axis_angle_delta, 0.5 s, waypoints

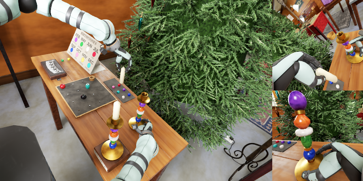R 579 -10 15, 2 80 -60, 100 -1 2, 38, tips 21 6 104, 19 75 106, 5 37 56. L 578 166 249, 0 0 -100, -87 50 0, 14, tips 12 -25 104, 20 -52 105, 5 -51 105. Base. Camera 172 -323 662, 56 52 -64, 76 -63 15

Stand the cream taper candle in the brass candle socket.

right position: -0.2 0.0 -1.2; rotation: -0.54 0.81 0.24 1.3; gripper: 2.3; thumb: -0.9 0.5 0.0; index: -0.6 -0.8 0.0; middle: 0.0 0.0 -0.1
left position: 1.0 -11.4 4.1; rotation: -0.26 0.27 -0.93 0.5; gripper: 0.0; thumb: 0.2 -1.0 -0.3; index: -0.1 0.5 -0.1; middle: 0.0 0.4 -0.2
base: 0.0 -0.1 0.0
